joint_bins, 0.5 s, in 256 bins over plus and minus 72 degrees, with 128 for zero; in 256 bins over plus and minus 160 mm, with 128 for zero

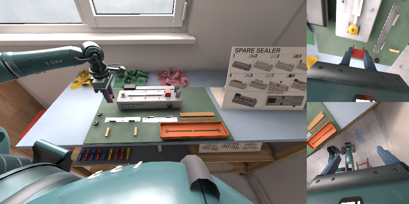R joints 143 70 -107 110 -61 115 -137, 337 -341 305, 0 1 -100, 0 -100 -1, 110. L joints 102 71 -102 111 -87 87 -32, 414 344 83, 1 0 -100, -94 -33 -1, 33. Torso joints 248. Base. Head 18 45. Camera 107 25 438, 67 22 -71, 31 -95 0

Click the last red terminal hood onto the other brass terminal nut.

128 128 128 128 128 128 128 255 135 109 129 116 136 132 135 0 127 128 128 128 128 128
